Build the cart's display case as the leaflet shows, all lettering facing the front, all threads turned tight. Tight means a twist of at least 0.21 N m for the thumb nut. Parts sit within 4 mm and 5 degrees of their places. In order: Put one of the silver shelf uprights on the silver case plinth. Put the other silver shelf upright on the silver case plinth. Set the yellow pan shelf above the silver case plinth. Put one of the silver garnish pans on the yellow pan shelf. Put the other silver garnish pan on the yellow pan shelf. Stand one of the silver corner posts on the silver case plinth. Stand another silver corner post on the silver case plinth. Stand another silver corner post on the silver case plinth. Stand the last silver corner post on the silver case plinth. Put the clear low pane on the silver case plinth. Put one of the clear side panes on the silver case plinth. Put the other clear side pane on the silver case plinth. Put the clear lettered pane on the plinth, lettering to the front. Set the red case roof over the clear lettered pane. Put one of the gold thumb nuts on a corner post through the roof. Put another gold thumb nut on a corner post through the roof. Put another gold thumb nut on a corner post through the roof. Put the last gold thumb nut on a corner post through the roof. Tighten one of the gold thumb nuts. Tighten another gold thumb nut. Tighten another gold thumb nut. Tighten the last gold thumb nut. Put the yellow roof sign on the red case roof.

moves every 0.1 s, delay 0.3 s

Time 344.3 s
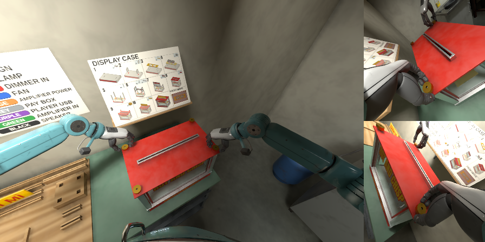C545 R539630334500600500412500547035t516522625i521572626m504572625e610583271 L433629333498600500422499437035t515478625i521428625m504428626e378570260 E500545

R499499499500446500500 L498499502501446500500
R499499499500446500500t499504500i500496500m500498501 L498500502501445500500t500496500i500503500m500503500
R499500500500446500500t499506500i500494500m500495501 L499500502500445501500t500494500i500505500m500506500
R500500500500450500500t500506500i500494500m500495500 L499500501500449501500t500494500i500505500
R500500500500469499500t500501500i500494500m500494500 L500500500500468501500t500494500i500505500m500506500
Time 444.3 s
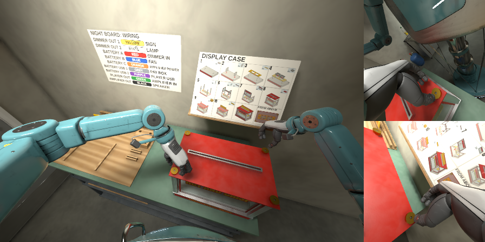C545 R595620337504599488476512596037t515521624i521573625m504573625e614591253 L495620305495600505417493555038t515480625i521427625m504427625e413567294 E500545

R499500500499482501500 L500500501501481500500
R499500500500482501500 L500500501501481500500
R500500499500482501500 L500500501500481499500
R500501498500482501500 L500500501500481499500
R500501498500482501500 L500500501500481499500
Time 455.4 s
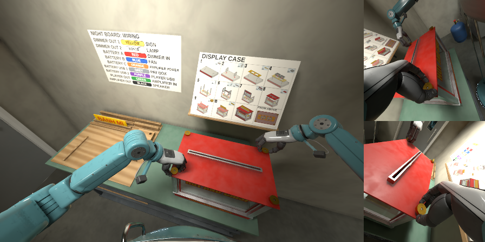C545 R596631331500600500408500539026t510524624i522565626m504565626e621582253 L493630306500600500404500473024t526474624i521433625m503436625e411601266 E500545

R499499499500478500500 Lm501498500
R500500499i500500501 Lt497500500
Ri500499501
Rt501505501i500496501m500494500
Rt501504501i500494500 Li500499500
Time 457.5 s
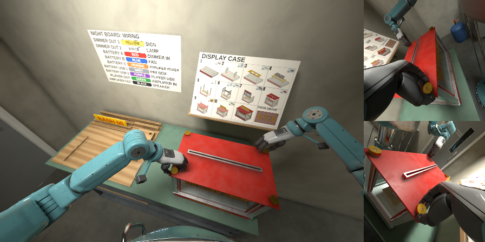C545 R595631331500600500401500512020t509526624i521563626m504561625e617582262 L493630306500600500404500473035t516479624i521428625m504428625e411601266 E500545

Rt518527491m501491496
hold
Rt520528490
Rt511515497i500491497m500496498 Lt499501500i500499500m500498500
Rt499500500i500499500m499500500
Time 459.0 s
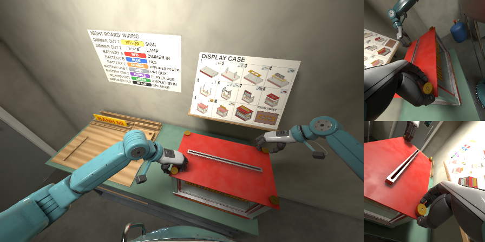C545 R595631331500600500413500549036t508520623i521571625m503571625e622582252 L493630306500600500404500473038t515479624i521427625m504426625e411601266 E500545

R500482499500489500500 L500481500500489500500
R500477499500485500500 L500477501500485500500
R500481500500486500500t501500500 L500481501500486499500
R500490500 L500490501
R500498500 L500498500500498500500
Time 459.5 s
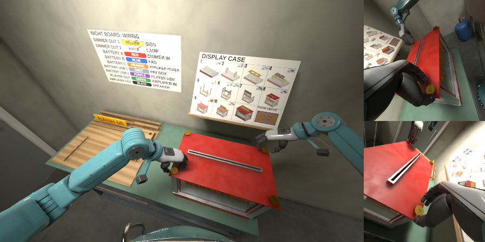C545 R595626331500600500409500542038t514520624i521574625m504573625e622581254 L493625306500600500406500465038t515479624i521427625m504426625e411601266 E500545

hold
hold
hold
R500510501
R500519501
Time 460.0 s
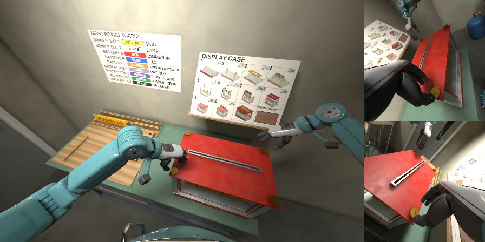C545 R595621331500600500405500530038t515520624i521574625m504573625e622579257 L493620306500600500411500453038t515479624i521427625m504426625e412601266 E500545

R500523500
R500520500
R500512500
R500505500
R500501500
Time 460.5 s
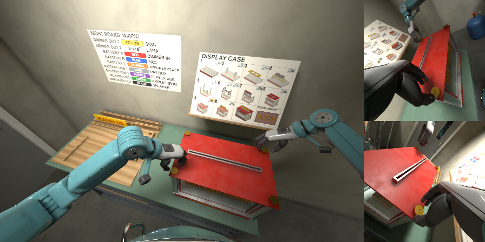C545 R595629331500600500405500530038t515520624i521574625m504573625e620581257 L493620306500600500411500454038t515479624i521427625m504426625e412601266 E500545

Rt500502500i500498500m500497500
Rt500504500i500496500m500495500
Rt500504500i500496500
Rt500504500i500496500m500495500
Rt500504500i500496500m500495500
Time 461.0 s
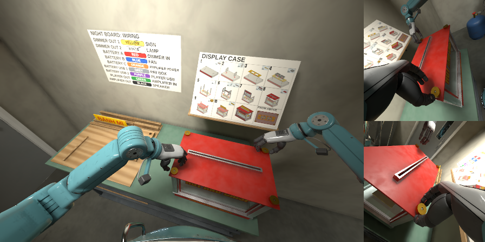C545 R595631331500600500405500530036t515521624i521573625m504572625e619582257 L493620306500600500411500454038t515479624i521427625m504426625e412601266 E500545

Rt500499500i500496500m500495500
Ri500496500m500495500
Ri500496500m500495500
Ri500496500m500498500
Rt500501500i501500500
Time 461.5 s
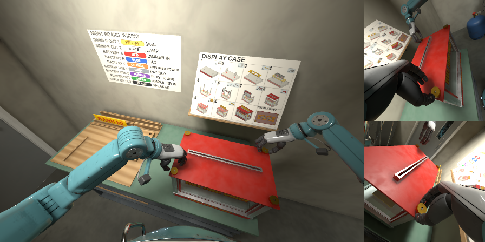C545 R596631331500600500405500530026t515524624i521567625m504564625e619582257 L493620306500600500411500454038t515479624i521427625m504426625e412601266 E500545

Rt501511498i500495498m500497498
Rt502521495i500489496m500494497
Rt502526492i499485494m500491496
Rt501521494i499487496m501493497
Rt501519495m501492497
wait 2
R500500500500514500500
R500500500500529500500
R500500500500536500500
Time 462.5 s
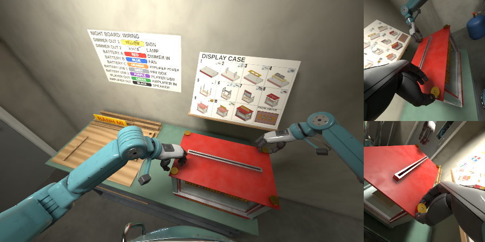C545 R596631331500600500405500530021t515526624i521563625m504561625e619582257 L493620306500600500411500454038t515479624i521427625m504426625e412601266 E500545

R501500500500536500500t505522494i499487496m500491497
R501500501501536500500t509525492i499486495m500489496
R501500501501534500500t513527491i499485495m500487495
R500499500500522501500t514527491i498485494e504497490
R500499499500509500500t516527491m501489495
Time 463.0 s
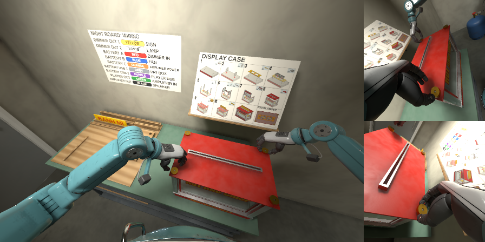C545 R595631331500600499429501570021t508526624i522561625m504563626e624582246 L493620306500600500411501454038t515479624i521427625m504426625e412601267 E500545

hold
R500499499500501500500t518527491
Rt514521494i499488495m500492496
Rt505507499i500496499m500497499
Rt500499500i500501500m500501500
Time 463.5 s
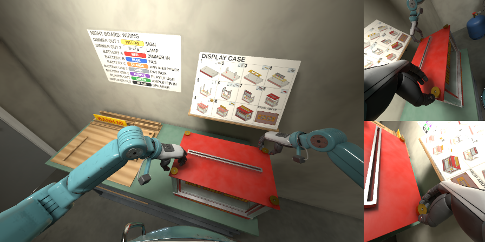C545 R595631331500600500454500589019t506527623i521562625m505562625e625581241 L493620306500600500411500454038t515479624i521427625m504426625e412601266 E500545

Rt500498500m500501500
Rt501498500i499502500m500501500
R500500500t501498500i500502500m500502500
Rt503495500i500505500m500506499
Rt507492501i500510500m500511499
Rt508495501i500507500m500508499
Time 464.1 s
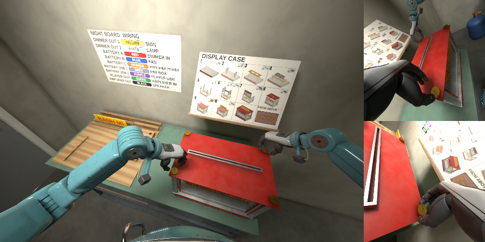C545 R595631331500600500455499589025t505525623i522565625m505564626e625581241 L493620306500600500411500454038t515479624i521427625m504426625e412601266 E500545

Rt506499501
R500499500t504501500
R500493500500496500500t502502500i499500500
R500485500500492500500
R500479500500487500500
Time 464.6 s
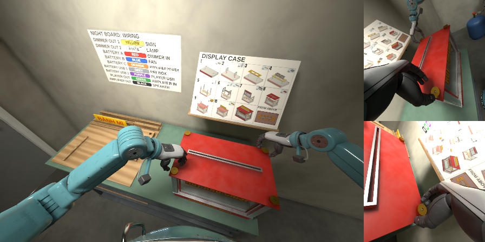C545 R595631331500600500455500589039t513519624i522573625m504574625e625581241 L493620306500600500411500454038t515479624i521427625m504426625e412601266 E500545

R500477500500484500500
R500485500500489500500
Rt501500500
hold
hold
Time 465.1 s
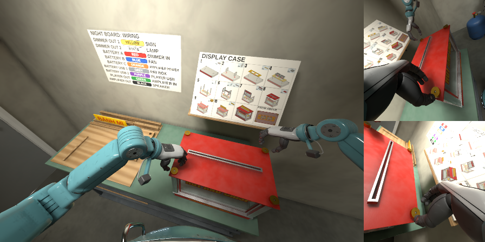C545 R595622331500600501439499579038t514520624i521573625m504574625e627577244 L493620306500600500411500454038t515479624i521427625m504426625e412601266 E500545

R494489504500499500500
R488479507500498500500
R486476507500497500500
R488480506
R493488503499499500500
R498495501
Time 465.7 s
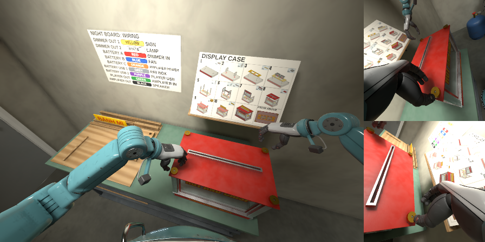C545 R593617333500600500436500577038t515520624i521573625m504574625e627576247 L493620306500600500411500454038t515479624i521427625m504426625e412601266 E500545

hold
hold
hold
B499503497
B498509492
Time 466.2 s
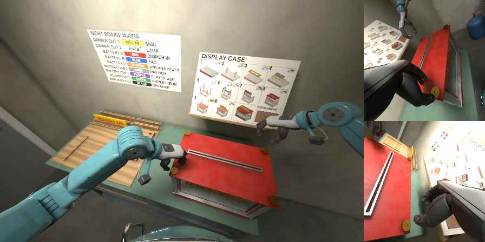C545 R590611334500600500435500576038t515520624i521573625m504574625e626575250 L493620306500600500411500454038t515479624i521427625m504426625e412601266 E500545

B496516486
B495522481
B494528476
R499500500 B493534470
B492539465
B490544461
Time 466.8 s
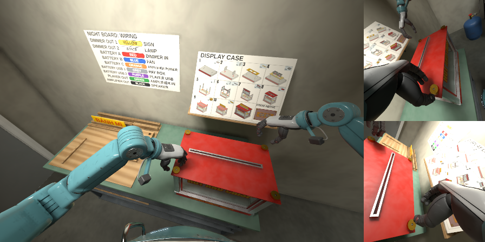C545 R589611334500600500435500576038t515520624i521573625m504574625e626575250 L493620306500600500411500454038t515479624i521427625m504426625e412601266 E500545

B489548457
B489553453
B489557450
B488561447
B488563444
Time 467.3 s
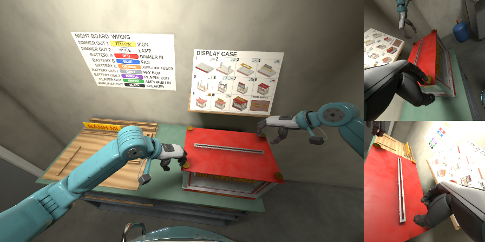C545 R589611334500600500435500576038t515520624i521573625m504574625e626575250 L493620306500600500411500454038t515479624i521427625m504426625e412601266 E500545

B488565442
B487567441
B487569440
B487569439
B487569439
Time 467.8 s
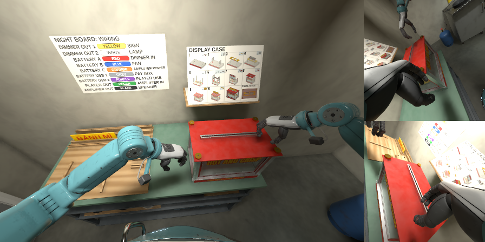C545 R589611334500600500435500576038t515520624i521573625m504574625e626575250 L493620306500600500411500454038t515479624i521427625m504426625e412601267 E500545

B487569440
B487567441
B487565442
B488563444
B489561446
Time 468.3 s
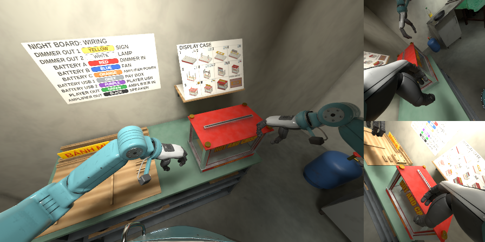C545 R589611334500600500435500576038t515520624i521573625m504574625e626575250 L493620306500600500411500454038t515479624i521427625m504426625e412601267 E500545

B489557450
B489553453
B490548457
B491544461
B491539466
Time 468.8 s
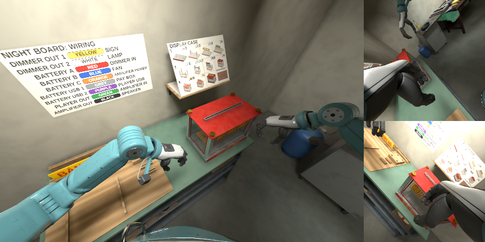C545 R590611334500600500435500576038t515520624i521573625m504574625e626575250 L493620306500600500411500454038t515479624i521427625m504426625e413601267 E500545

B492533471
B494527476
B495521480
B496515486
B498509492
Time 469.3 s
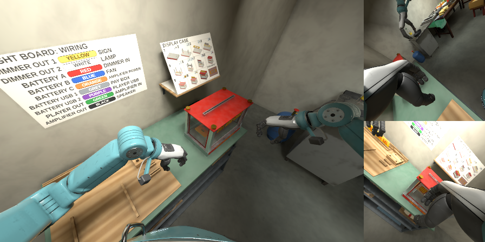C545 R590611334500600500435500576038t515520624i521573625m504574625e627575250 L493620306500600500411501454038t515479624i521427625m504426625e413601266 E500545

hold
hold
hold
hold
hold
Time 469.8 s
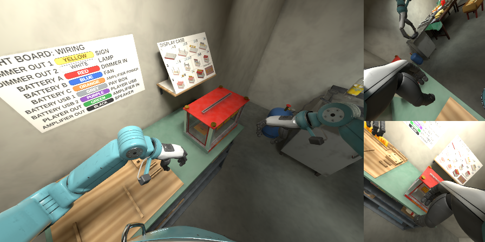C545 R590611334500600500435500576038t515520624i521573625m504574625e627575250 L493620306501600500411501454038t515479624i521427625m504426625e413601267 E500545

hold
hold
L498501501500499500500t500499500
L485507504499494501500t500495500i500505500m500504500
L470514508499488501500
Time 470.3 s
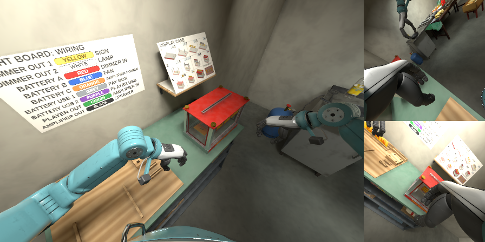C545 R590611334500600500435500576038t515520624i521573625m504574625e626575250 L493620306500600500411500454038t515479624i521427625m504426625e413601266 E500545

L461518511498484501500t500495500i500505500m500504500
L457519512498482502500t500496500i500505500m500505500
L456519513498481502500t500496500
L456520512498482502500m500504500
L455520511498482502500t500494499i499504499m500501500
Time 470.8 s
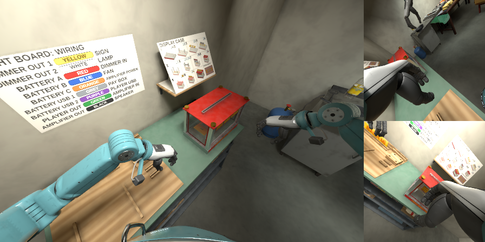C545 R590611334500600500435500576038t515520624i521573625m504574625e626575250 L482625309499600498419498441029t515475624i521432625m504430625e405601260 E500545

L455519511499482502500t500499500i500501500m500502500
L455519511499481502500t500495499i500504499
L455519510499481502500t501489497i500507498m500504499
L454519509499482502500t500502500i500499500m500501500
L454519509499482501500
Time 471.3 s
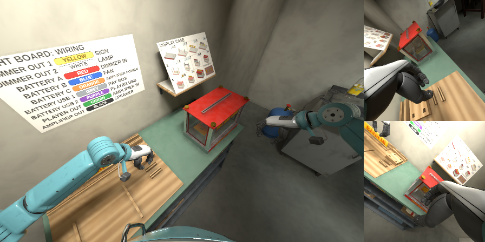C545 R590611334500600500435500576038t515520624i521573625m504574625e626575250 L458636315497600494444494417018t515469624i521437625m504434625e394598249 E500545

L454519508500481501500
L453519507500481502500
L453519506500482502500m500499500
L453519506500482501500
L453519505500482501500
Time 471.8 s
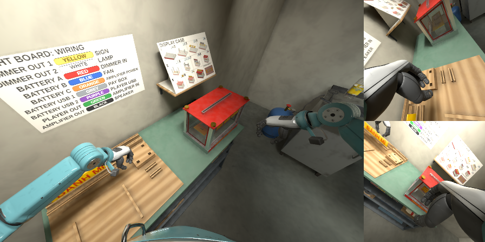C545 R590611334500600500435500576038t515520624i521573625m504574625e626575250 L433646320498600491476491403018t515470624i521437625m504436625e388595240 E500545

L453518504501482501500
L453518502501481501500
L453518501501481502500
L453517500502482502500
L453517498502482501500
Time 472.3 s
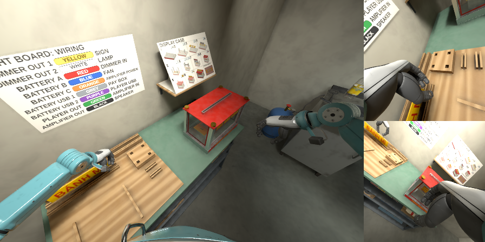C545 R590611334500600500435500576038t515520624i521573625m504574625e626575250 L408656322500600491510491401020t515471624i521436625m504436625e386594235 E500545

L453518496502482501500
L454518496503482501500
L454517495503481501500
L456516494503482501500
L461514494503484502500
